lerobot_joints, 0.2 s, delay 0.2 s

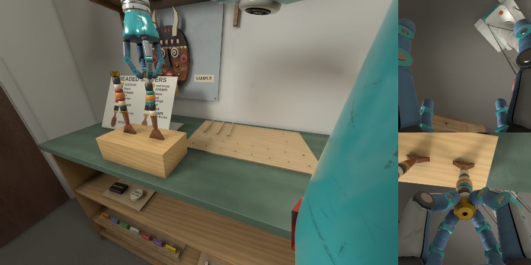R joints 88 60 -69 88 -81 96 64, 508 -275 1088, 0 -1 -100, -95 30 0, 20, tips 0 -16 123, 16 0 123, 0 17 123, -17 0 123. L joints 112 49 -67 78 -65 111 -30, 455 161 1274, 0 0 -100, 0 -100 0, 126, tips 0 73 123, 73 0 123, 0 -73 123, -73 0 123. Torso joints 478. Base. Head -49 26. Camera 137 -69 1103, 59 -68 -44, -75 -66 0
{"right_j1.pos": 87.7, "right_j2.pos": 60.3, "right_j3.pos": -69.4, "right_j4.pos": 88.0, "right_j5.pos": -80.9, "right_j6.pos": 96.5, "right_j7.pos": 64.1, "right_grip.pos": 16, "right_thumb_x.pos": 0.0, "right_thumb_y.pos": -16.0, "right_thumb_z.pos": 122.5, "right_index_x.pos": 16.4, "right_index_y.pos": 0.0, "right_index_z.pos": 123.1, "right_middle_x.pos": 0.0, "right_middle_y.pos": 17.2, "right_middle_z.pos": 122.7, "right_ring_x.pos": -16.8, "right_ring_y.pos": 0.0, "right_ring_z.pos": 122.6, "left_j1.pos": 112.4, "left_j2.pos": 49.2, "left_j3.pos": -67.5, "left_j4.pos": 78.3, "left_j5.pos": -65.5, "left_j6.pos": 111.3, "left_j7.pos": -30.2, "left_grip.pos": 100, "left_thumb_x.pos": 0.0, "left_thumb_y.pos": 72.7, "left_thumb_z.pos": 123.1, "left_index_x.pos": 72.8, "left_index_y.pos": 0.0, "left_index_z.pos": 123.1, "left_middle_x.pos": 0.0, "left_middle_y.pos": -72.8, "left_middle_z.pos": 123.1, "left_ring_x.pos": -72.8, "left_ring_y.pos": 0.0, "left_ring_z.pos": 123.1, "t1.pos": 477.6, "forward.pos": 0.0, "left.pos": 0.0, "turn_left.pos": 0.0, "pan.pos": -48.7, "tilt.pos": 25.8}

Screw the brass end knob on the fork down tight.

{"right_j1.pos": 87.1, "right_j2.pos": 60.2, "right_j3.pos": -68.4, "right_j4.pos": 88.0, "right_j5.pos": -81.5, "right_j6.pos": 97.1, "right_j7.pos": 44.8, "right_grip.pos": 21, "right_thumb_x.pos": 0.0, "right_thumb_y.pos": -19.0, "right_thumb_z.pos": 122.5, "right_index_x.pos": 19.4, "right_index_y.pos": 0.0, "right_index_z.pos": 123.1, "right_middle_x.pos": 0.0, "right_middle_y.pos": 20.2, "right_middle_z.pos": 122.7, "right_ring_x.pos": -19.8, "right_ring_y.pos": 0.0, "right_ring_z.pos": 122.6, "left_j1.pos": 112.4, "left_j2.pos": 49.2, "left_j3.pos": -67.5, "left_j4.pos": 78.3, "left_j5.pos": -65.5, "left_j6.pos": 111.3, "left_j7.pos": -30.3, "left_grip.pos": 100, "left_thumb_x.pos": 0.0, "left_thumb_y.pos": 72.7, "left_thumb_z.pos": 123.1, "left_index_x.pos": 72.8, "left_index_y.pos": 0.0, "left_index_z.pos": 123.1, "left_middle_x.pos": 0.0, "left_middle_y.pos": -72.8, "left_middle_z.pos": 123.1, "left_ring_x.pos": -72.8, "left_ring_y.pos": 0.0, "left_ring_z.pos": 123.1, "t1.pos": 477.6, "forward.pos": 0.1, "left.pos": -0.1, "turn_left.pos": 0.0, "pan.pos": -48.6, "tilt.pos": 25.8}
